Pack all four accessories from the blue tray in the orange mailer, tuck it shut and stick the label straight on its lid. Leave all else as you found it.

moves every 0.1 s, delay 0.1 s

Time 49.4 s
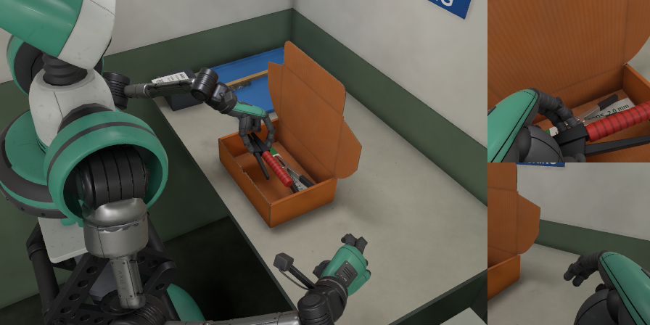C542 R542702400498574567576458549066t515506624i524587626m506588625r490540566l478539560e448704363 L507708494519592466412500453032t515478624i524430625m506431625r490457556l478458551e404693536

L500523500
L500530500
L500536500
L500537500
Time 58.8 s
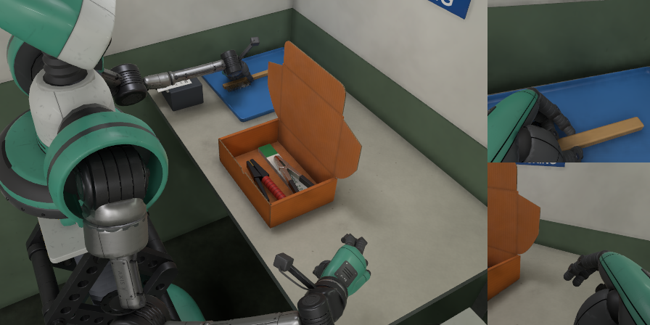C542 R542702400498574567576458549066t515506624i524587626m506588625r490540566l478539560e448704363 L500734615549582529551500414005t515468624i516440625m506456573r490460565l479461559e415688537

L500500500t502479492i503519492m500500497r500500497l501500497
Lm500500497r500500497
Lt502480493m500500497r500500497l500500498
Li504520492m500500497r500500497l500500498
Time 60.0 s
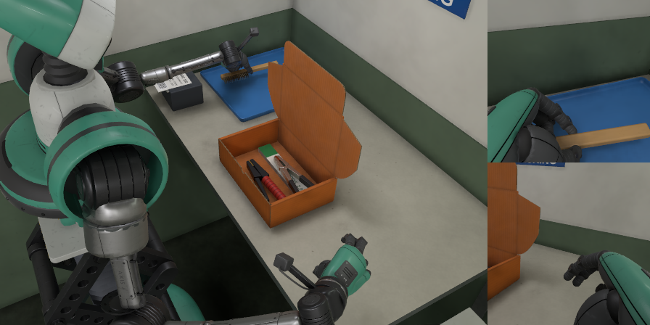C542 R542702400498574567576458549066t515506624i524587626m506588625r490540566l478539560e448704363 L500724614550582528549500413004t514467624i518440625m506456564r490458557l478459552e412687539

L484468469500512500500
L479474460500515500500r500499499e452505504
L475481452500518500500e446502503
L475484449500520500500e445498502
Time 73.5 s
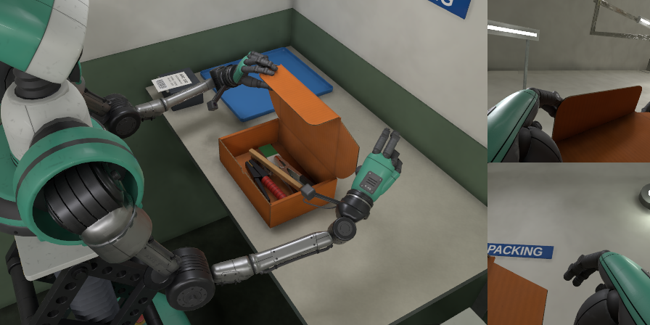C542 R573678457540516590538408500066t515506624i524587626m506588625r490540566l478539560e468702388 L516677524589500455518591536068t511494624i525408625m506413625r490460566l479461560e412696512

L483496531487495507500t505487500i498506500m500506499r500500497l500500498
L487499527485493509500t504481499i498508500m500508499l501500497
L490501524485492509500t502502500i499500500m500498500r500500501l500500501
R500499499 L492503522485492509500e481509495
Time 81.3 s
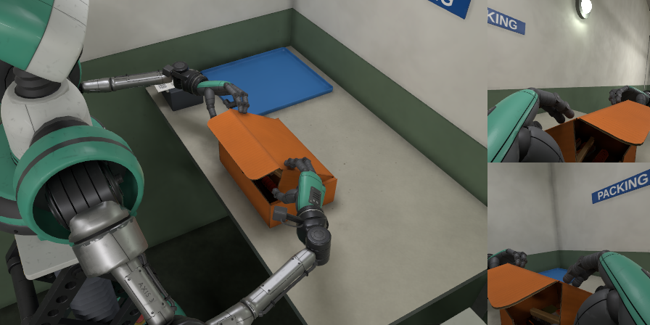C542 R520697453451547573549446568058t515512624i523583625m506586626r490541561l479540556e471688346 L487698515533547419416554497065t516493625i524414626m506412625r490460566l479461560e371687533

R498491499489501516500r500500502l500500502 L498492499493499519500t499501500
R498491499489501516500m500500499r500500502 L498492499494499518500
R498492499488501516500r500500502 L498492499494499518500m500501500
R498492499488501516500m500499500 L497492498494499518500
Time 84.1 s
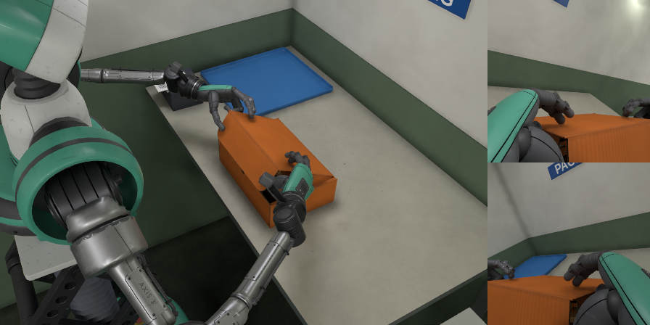C542 R517697461458544579577470557069t516504624i523587625m506588625r490540566l478539560e473680338 L492698509543544421410529468069t517497624i524413626m506413625r490460566l479461560e366679538

R505513504503500494500t497504500 L506512503503500494500t497495500
R501511502503500494500t497504500 L502511501503499494500t497494500
R500507500503501495500t497504500 L500508500503499495500
R500504500502501497500 L500504500502500497500t496494500
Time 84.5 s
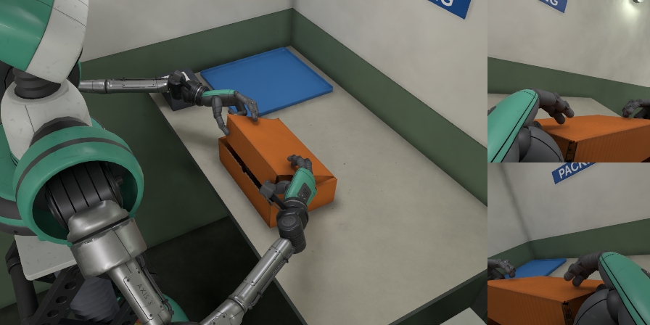C542 R519701462461544581574463556067t516505624i523587625m506588625r490540566l478539560e470687343 L494702510546544423413537469068t517496624i524413626m506413625r490460566l479461560e368686534

Rt497504500 Lt496494500
L501501501
Lt495495500
hold
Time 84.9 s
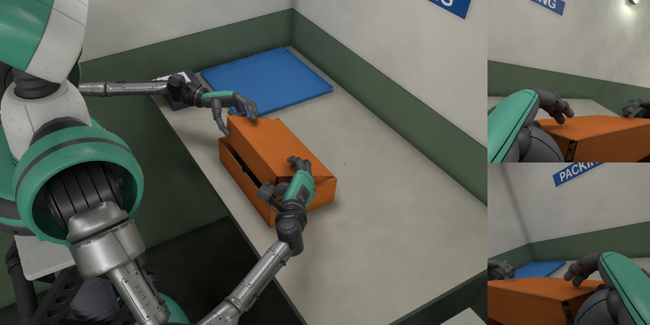C542 R519702462463544582574461555066t515507624i523587625m506588625r490540566l478539560e468689344 L494703510547544423413539469066t516494624i524413626m506413625r490460566l479461560e368688532

hold
R500502500501500499500 L500502500501500498500
R499504499501500497500 L499505500502500497500
R497507498502500495500t498502501 L497508499502500495500t495496499
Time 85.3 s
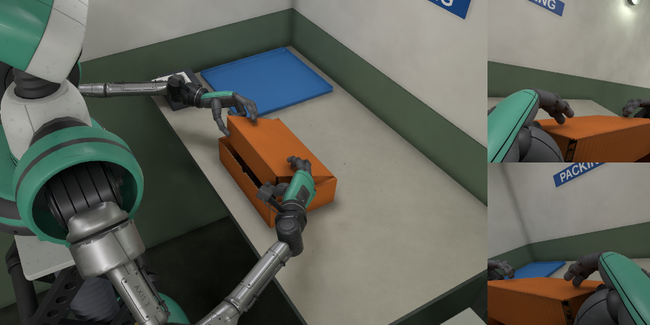C542 R519702462463543582574460554065t514507624i523587625m506588625r490540566l478539560e468689344 L494703510548544424414541470065t515493625i524413626m506413625r490460566l479461560e368688531

R495509497503500494500m500499500 L494509498503500494500
R493509494501500497500 L491509496502500498500
R491506492497500502500t499501500 L488506496500499504500t496498500
R490503489493501507500 L485503497498499510500t498498500
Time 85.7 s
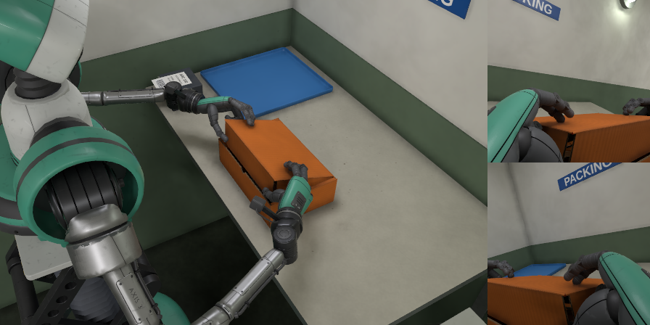C542 R517705460466544583571455553066t514508625i523587625m507590626r490540566l478539560e463693345 L491706509550544425416545471066t513492624i524413626m506411625r490460566l479461560e365692527

R489502489491501510500t500500499m499496499e515468473 L484502497497499513500m500503500
R489504489491501510500t501499499m499495499e515468476 L485505496497499513500t502501501m500504500
R490509491492501506500t502498499 L487509496499499510500t503503501
R492514493495501503500m499495500 L490514496t503503500m499504500
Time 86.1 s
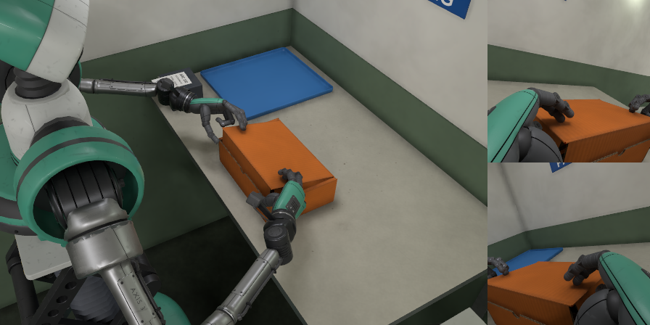C542 R513707456461549578577470557065t514508624i523587625m506588625r490540566l478539560e467683336 L485708508544549425410530467065t512492624i524413626m507411625r490460566l479461560e360683534

R493516495497501500500t501499500 L492516497501500502500
R495516497 L495515498501500501500
R497512498 L497512499
R499503498m500498500 L498503500
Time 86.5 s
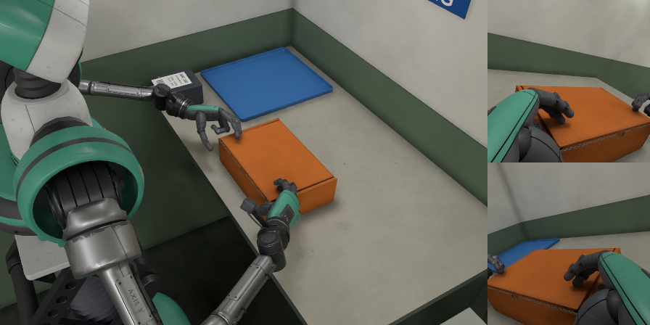C542 R510712454462551577578472557065t515506624i523587625m506586625r490540566l478539560e465681334 L482713507542551425410528467065t514494624i524413626m506414625r490460566l479461560e358682534

R500492496 L497492502e496491506
R500479494m500500501 L494479503m500500499e493481512
R500469491m500502500 L491469505m500499500
R499467490 L491468504m500498500
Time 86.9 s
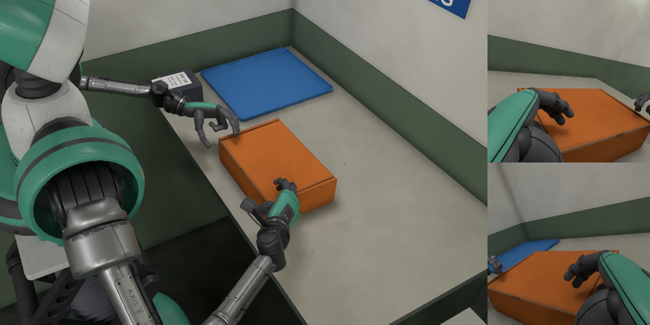C542 R510709452462551577577472557065t515506624i523587625m506585626r490540566l478539560e465680332 L481710507542551425409527468065t514494624i524413626m506414625r490460566l479461560e356679535

R499473491m500502500 L493474503
R499484495 L496484501
R500493498 L498492501
hold
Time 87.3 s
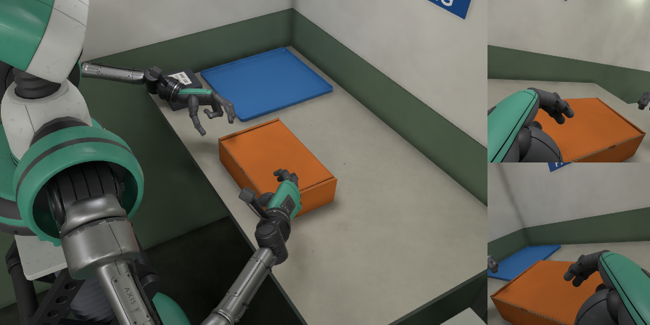C542 R509699449462552577577472557066t515506624i523587625m506587626r490540566l478539560e467671327 L478701509542552426409527468066t514494624i524413626m506413625r490460566l479461560e353671539

hold
hold
R501499501t500504500i500497500m500497500 L494500504502498499500t501496500i500502500m500503500
R502499502499499500500t500506500i500495500m500495500 L487501510504497498500t501490500i500508500m500509500
R504498502498499499500m500495500 L476503517507495496500t500487500i500511500m500512500
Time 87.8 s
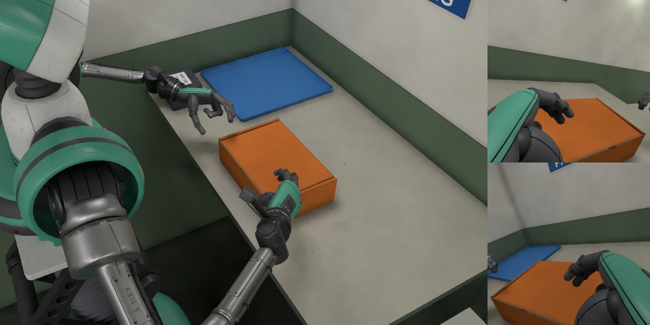C542 R510699449462551577577472557066t515506624i523587625m506587626r490540566l478539560e467671327 L478701509542551425410528468066t514494624i524413626m506413625r490460566l479461560e352670539

R505498503498499499500t500505500i500495500m500495500 L469504523510493494500t500488500i500511500m500512500
R507498504497498498500t500505500i500495500m500495500 L462505528513491493500t500490500i500511500m500510500
R508498505497497498500i500495500m500495500 L458505532514490493500t500497500i499503500m500502500r500500499l500500499
R510496506496497497500t500504500i500495500m500495500 L456506534514490493500t500502500i500502500m500501500r500500499l500501500e461516444
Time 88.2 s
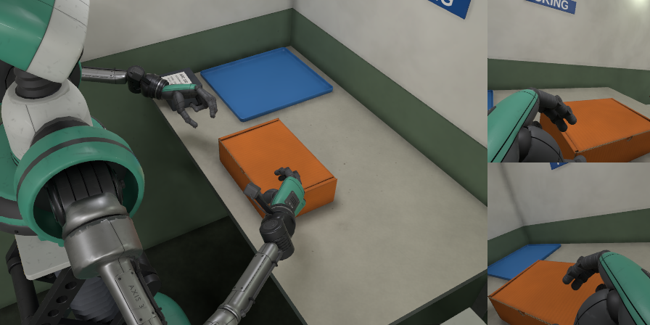C542 R512699451461554575576473559051t515514624i523580625m506580626r490540566l478539560e470670328 L466702519553557438415539463037t515479624i524426626m506427625r490460566l479461560e339671530

R512496507495497497500t500504500i500495500m500494500 L455507535515490493500t500498500i500502500m500502500r500501500e469518440
R514496508495497496500t500504500i500495500m500494500e517495510 L455507535515489492500t500494499i500506499m500504499r500500499l501500500e479519438
R515496509494496496500t500504500i500495500m500494500e516498512 L456507534515489492500t500499500i500503500m500501500r500500501
R514495509494496496500t500504500i500495500m500494500 L456507534515490492500t500498500i500502500m500501500
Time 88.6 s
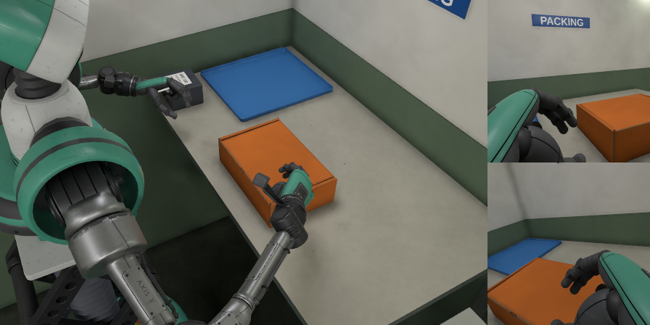C542 R516698453460560569572474564040t515518624i523573625m506573626r490540566l478539560e476669332 L448705533567563459425554461031t515477624i524430626m506430625r490460566l479461560e326677507

R514496509494496496500t500504500i500495500m500494500 L456508534515490493500t500501500i500499500r500500501
R514496509494496496500t500504500i500495500m500494500 L457508535514490493500e508519459
R514496509494496496500t500504500i500495500m500494500 L458508534514490492500e512518468
R514495509495496497500t500504500i500495500m500494500 L462508535515490492500e516519476
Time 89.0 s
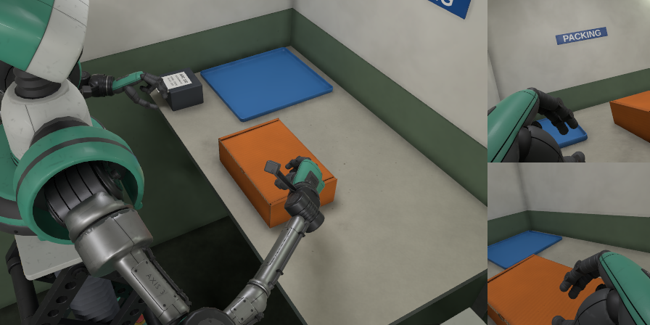C542 R522697457460568562566475571029t515523624i523567625m506566626r490540566l478539560e482670338 L431708547577562483437568464029t515476624i524431625m506431625r490460566l479461559e326684487

R513496509495496497500t500504500i500495500m500494500 L466510535515489492500e520520484
R511496508496497497500t500504500i500495500m500494500 L475512536514489492500
R510497507496497497500t500504500i500495500m500494499 L483515537514489493500
R508498505497498498500t500505500i500495500m500494499 L494516537514490493500
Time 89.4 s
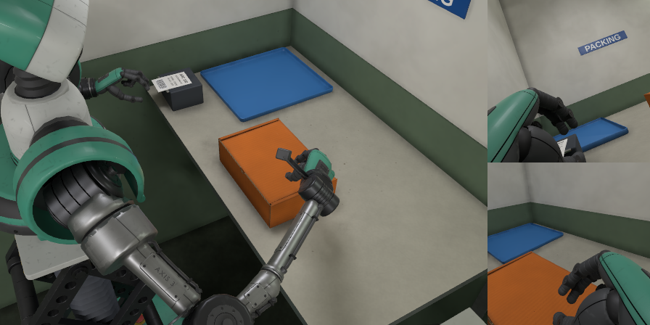C542 R527695460460573555562477575018t515528624i523561625m506558626r490540566l478539560e486671344 L417711562584554506450581471030t515476624i524431625m506431625r490460566l479461559e333692479

R507498504497498498500t500505500i500495500m500495500 L501516534513491494500
R505499503t500505500i500494500m500496500 L504513527510493495500
R503499502499499499500t500505500i500494500 L504510519507495497500
R502499501t500505500 L502505510504497499500
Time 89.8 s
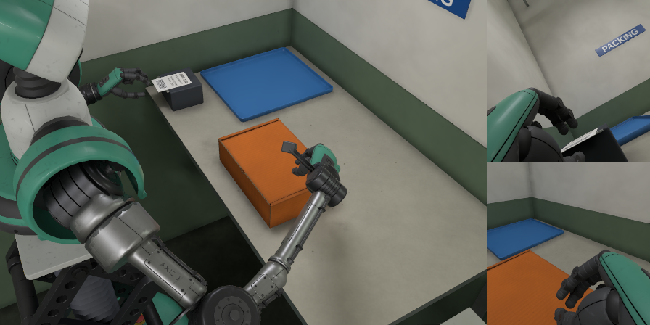C542 R530695462460576551559479578006t515533624i523555626m506552625r490540566l478539560e489671348 L416717576586544525460590480030t515476624i524431625m506431625r490460566l479461559e346701484

Rt500505500
Rt500505500
Rt499505500
Rt500503499i500498499m500499499
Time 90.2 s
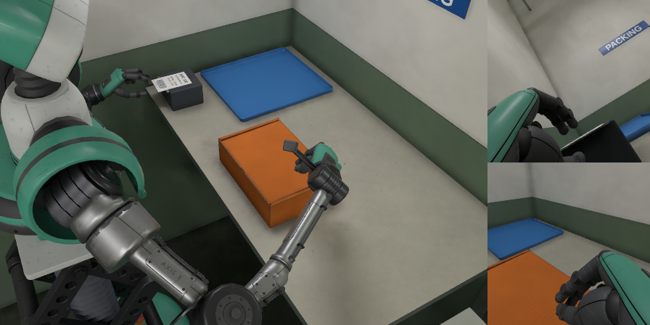C542 R530694462460577550559479578000t516539624i523551626m506551625r490540566l478539560e489671349 L416719578586542529462591482030t515476624i524431625m506431625r490460566l479461559e348702485

Rt501515494i498492496m500493496r500500498l501501499 L502500500
Rt503527487i496486494m499487493r500500497l501500497 L504501501e499500503
Rt503522490i497489495m499489495l501501497 L508501503e501501505
Rt501512495i499493497m499495497r500500497 L512502505e504502507
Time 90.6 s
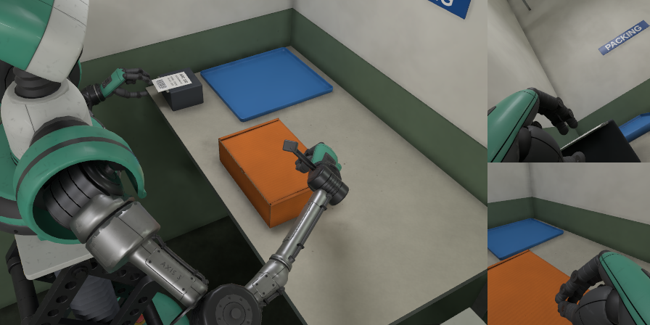C542 R530694462460577550559479578000t515543623i523550625m506549624r490540564l479539558e489671349 L417719578586542529462591482030t515476624i524431625m506431625r490460566l479461559e348702485

Rt500503499i501498499m499500500r500500497l501500497 L515501506
Rt500500499i500499500m500501500r500500497l500500498 L515501506
Ri499500500r500500497l500500498 L513500505
Rt500501499r499501499l500501499 L509500504
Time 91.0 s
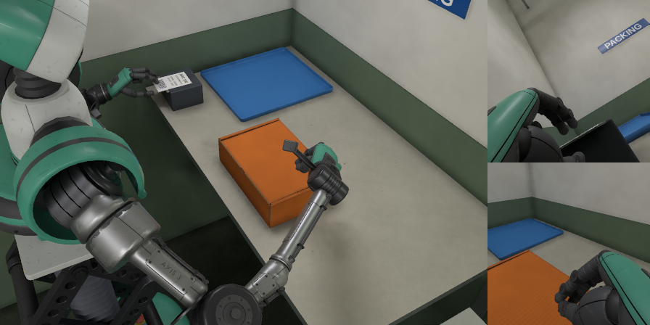C542 R530694462460577550559479578000t515542623i524550625m505549624r490540561l479540555e489671349 L423719581586542529462591482030t515476624i524431625m506431625r490460566l479461559e350703488

Rr499502500 L505500502
hold
Rl500500501
Ri500498499
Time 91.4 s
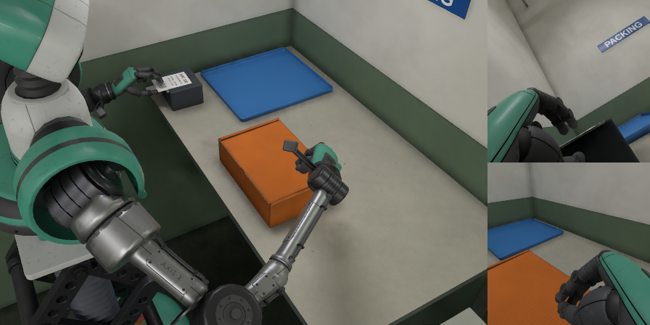C542 R530694462460577550559479578000t515541623i523551625m506549624r490541560l479540554e489671349 L425720582586542529462591482030t515476624i524431625m506431625r490460566l479461559e352704489

hold
Lt500499500i500502500m500502500
Lt500496500i500505500m500504500
Lm500504500
Li500505500m500505500
Lt500497500i500505500m500504500
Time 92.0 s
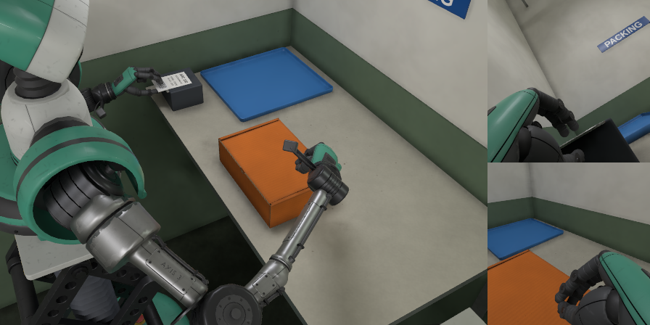C542 R530694462460577550559479578000t515541623i524550625m506549624r490542560l478540555e489671349 L425720582586542529461591482022t515473624i524435625m506435625r490460566l479461559e352704489

Rt499503500i499498500 Li500505500m500505500
Rm500499500 Lt500497500i500505500m501505500
Lt500497500i500505500m501505500
Lt500497500i500505500m500505500
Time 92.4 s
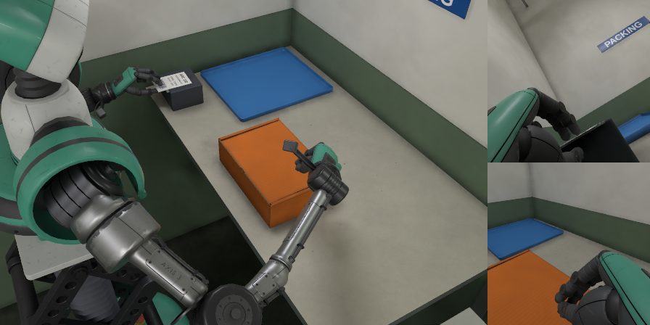C542 R530694462460577550559479578000t515541624i524550626m506550625r490542560l478540555e489671349 L425720582586542529461591482014t515470624i524441625m506441625r490460566l479461559e352704489

Lt500497501i500505500m500505500
Lt500497501i500501500m499500500
Lt500496500
Lt500494499m500499499
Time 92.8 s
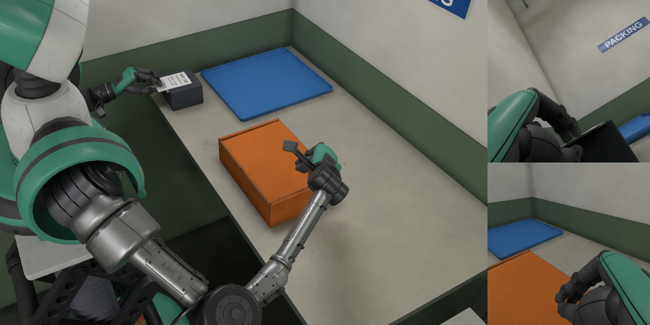C542 R530694462460577550559479578000t515541624i524550626m506550625r490542560l478540555e489671349 L425719582586542529462591482007t515466625i524444626m506443626r490460566l479461559e352704489

Lt500494500
hold
Lt500496500
Lt500498499i499503499m500501500
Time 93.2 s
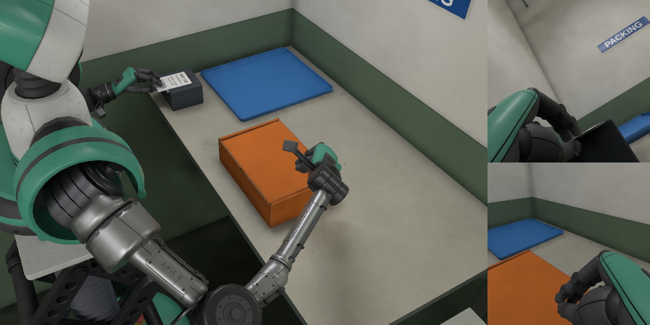C542 R530694462460577550559479578000t515541624i524550626m506550625r490542560l478540555e489671349 L425720582586542529462591482002t516460625i524444626m506442625r490460566l479461559e352704489

Lt500494497i499505498m500503499r500500498l500500499
Lt501488495i498508497m499506497r500500497l500500497
Lt501484494i498509497m499507497
Li498509497r500500497l501500497
Lt502487495m500507497r500500497
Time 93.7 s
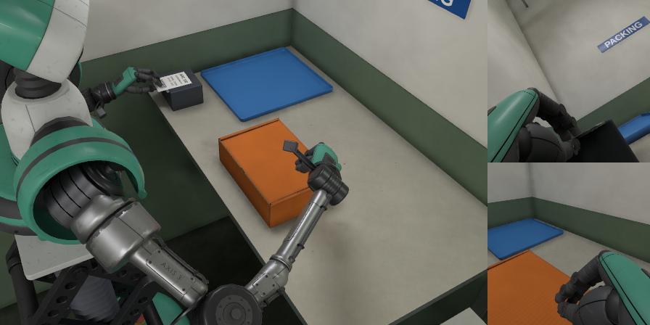C542 R530694462460577550559479578000t515541624i524550626m506550625r490542560l478540555e489671349 L425719582586542529462591482000t515458623i524445625m506444625r490460564l479461557e352704489

L500499500i498510496r500500497l501500498
L499497500t501488495r500500497l500500498
L498493499l500500498
L496486498r500499497l500500498
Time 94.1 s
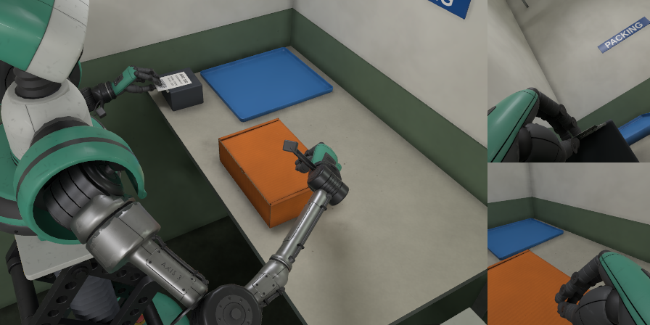C542 R530694462460577550559479578000t515541624i524550626m506550625r490542560l478540555e489671349 L425719582586542529462591482000t515457623i524445625m506444625r490460560l479461555e352704489

L494477497l500499498
R499499499 L493469496e484493496
L494463496m499507497r499499498e482491497
L497458495e481490497
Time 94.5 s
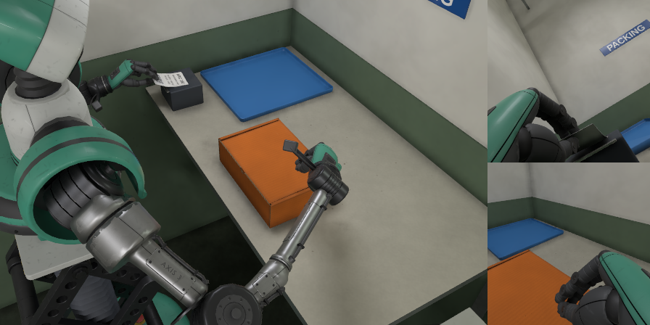C542 R530694462460577550559479578000t515541624i524550626m506550625r490542560l478540555e489671349 L423711581586542529461590482000t515456623i524446625m506445624r491459558l479460552e348702488

L504457491499500500500r499499499l500499499e483489496
L513461484498499501500e483489494
L523468475497498502500e484490491
L533480466497498503500r500498499l500499500e485491489
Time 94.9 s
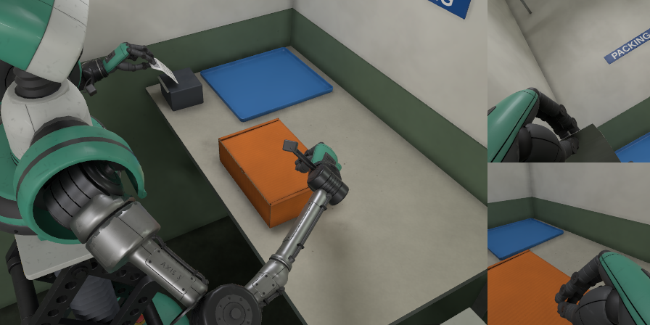C542 R530694462460577550559479578000t515541624i524550626m506550625r490542560l478540555e489671349 L424695578585544529461590481000t515456623i524446625m506445624r490458556l478459551e340698486

L539489461496498503500e486490490
L542495458495498503500e485487497
L542498458495497504500e481483509
L542499458495497504500e477475529
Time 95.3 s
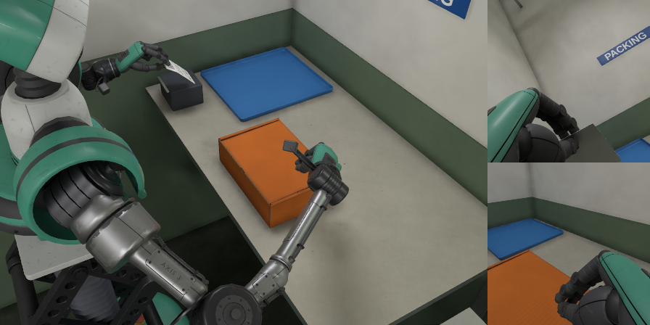C542 R530694462460577550559479578000t515541624i524550626m506550625r490542560l478540555e489671349 L439689563582549529457587474000t515456623i524446625m506445624r490457556l478458551e334693483

L542497458495497504500e477463556
L542497457495498503500e488458577
L541500457495498504500e509466580
L541500459495497504500e529484570
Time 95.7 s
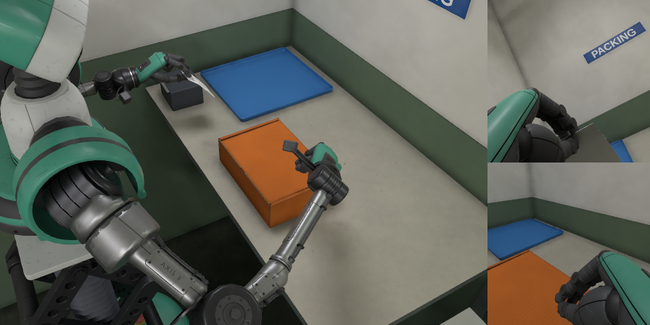C542 R530694462460577550559479578000t515541624i524550626m506550625r490542560l478540555e489671349 L456689546578556528453582467000t515456623i524446625m506445624r490457556l478458551e326680503

L541499460495497505500e544503553
L540500460496497505500e551522532
L540501460496497504500e555537510
L541501459497498503500e557545492
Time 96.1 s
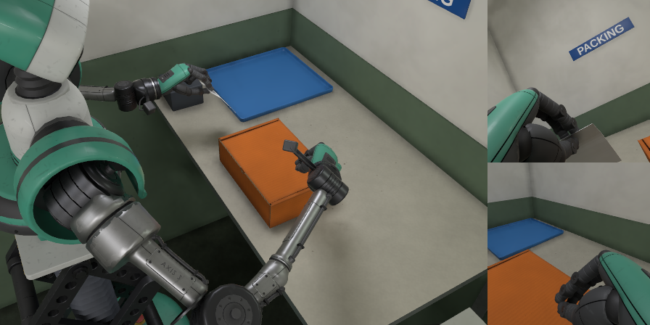C542 R530695462460577550559479578000t515541624i524550626m506550625r490542560l478540555e489671349 L471689532575561527451578461000t515456623i524446625m506445624r490457556l478458551e341680524

L542501458498499502500e558545481
L542502457498500502500e557540474
L543503457e555533470
L543503458e553526469
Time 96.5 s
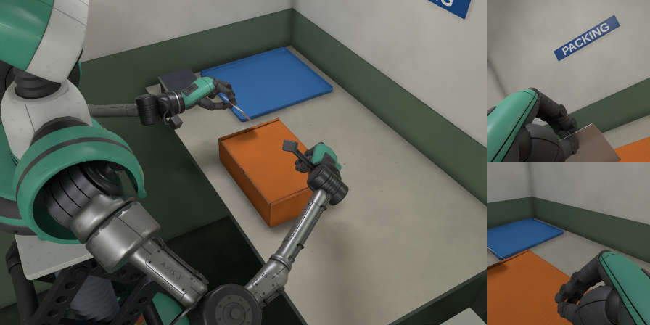C542 R530694462460577550559479578000t515541624i524550626m506550625r490542560l478540555e489671349 L489690514571565527449574456000t515456623i524446625m506445624r490457556l478458551e364697518

L541503459e549519469
L539503461
L534502466
L525502475
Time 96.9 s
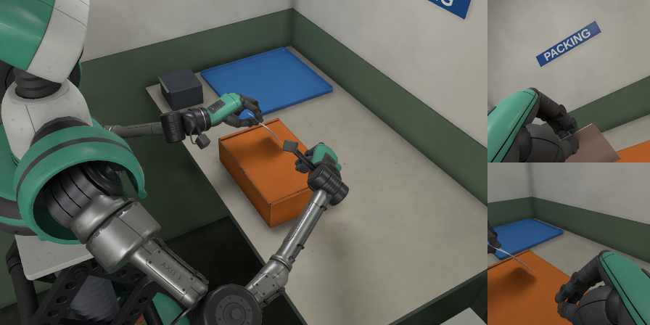C542 R530695462460577550559479578000t515541624i524550626m506550625r490542560l478540555e489671349 L504691499571566527448573456000t515456623i524446625m506445624r490457556l478458551e385706506

Rt500502499 L514501485
L506501493
hold
Lt502489496m500507496
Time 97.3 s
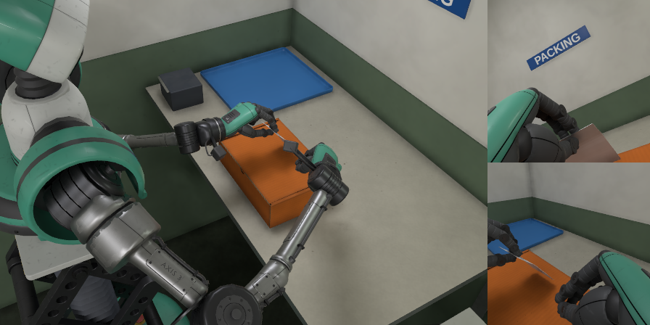C542 R530694462460577550559479578000t515541624i524550626m506549625r490542560l478540555e489671349 L514692489571566526448573456000t515456623i524446625m506445624r490457556l478458551e393707500

hold
hold
L501501502501501500500
Rt500503499 L503503503502502501500
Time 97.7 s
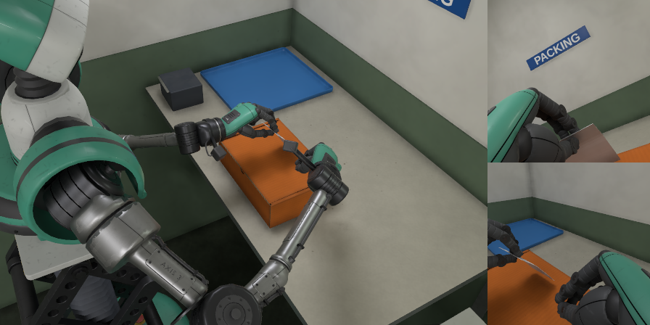C542 R530694462460577550559479578000t515541624i524550626m506549625r490542560l478540555e489671349 L514692489571566526448573456000t515457623i523446625m506446624r490457556l478458551e393707500

L506507504504503502500
L507510504504504502500
L504513502504503502500
R500500501 L499513500502502501500
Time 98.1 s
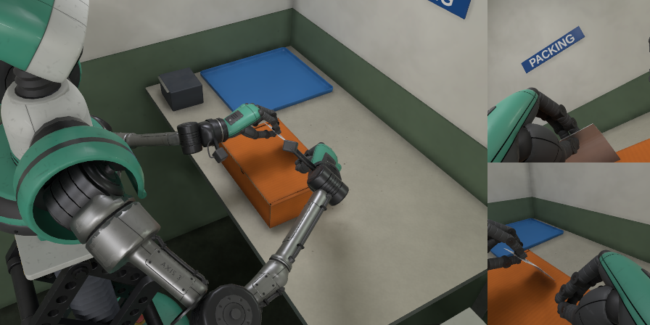C542 R530694462460577550559479578000t515541624i524550626m506549625r490542560l478540555e489671349 L515694490570566526446574460000t515457623i523447625m506446624r490457556l478458551e393706503

R499502507 L494514497
R499505515 L491514496
R499510528 L489515494
R499514540 L488515494
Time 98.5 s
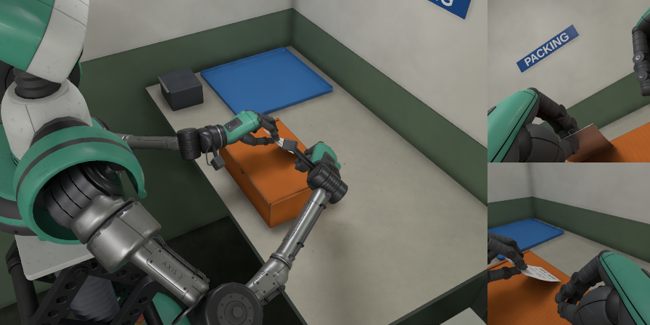C542 R530695464460577550559479578000t515541624i524550626m506549625r490542560l478540555e490673351 L514700490570566526444574464000t515457623i523447625m506446624r490457556l478458551e390706504

R496517547 L487516494
R493518548 L488516494
R489518542499500499500 L489515494
R487518536 L491514495
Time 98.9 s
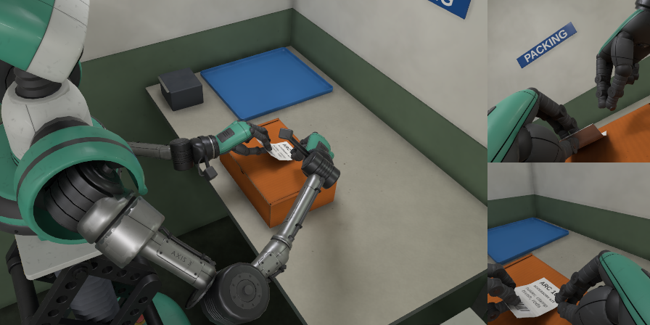C542 R529702481460576550558479578000t515541624i524550626m506549625r490542560l478540555e492678365 L509706488570566526444574464000t515457623i523446625m506446624r490457556l478458551e385707503

R487517527e500506519 L493511496
R488517520e498505513 L495507497
R493516511
R495514506
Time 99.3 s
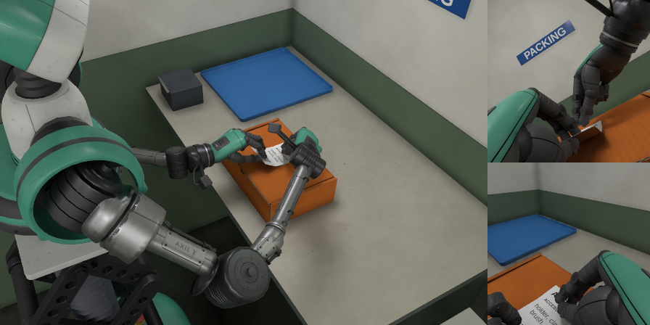C542 R524709493460577550558480579000t515541624i524550626m506549625r490542560l478540555e493681374 L507711486570566526444574464000t515457623i523447625m506445624r490457556l478458551e382707502

R498511501
R498512499
L500500500
hold
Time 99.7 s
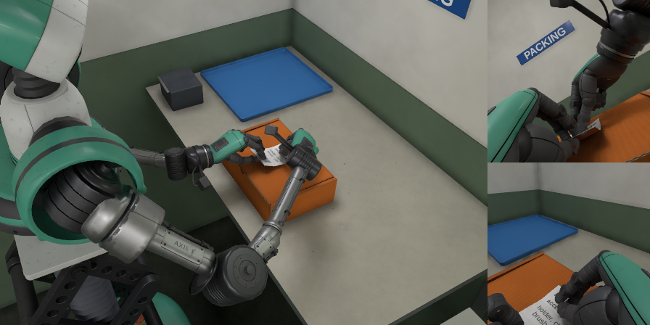C542 R523711495461577551558478578000t515541624i524550626m506548623r490542560l478540555e492682376 L506711486570566526444574464000t515457623i523447625m506446624r490457556l478458551e381707502

hold
hold
L501498501t501493498i499504499m499504498
L502496501t500499500i500501500m500501500
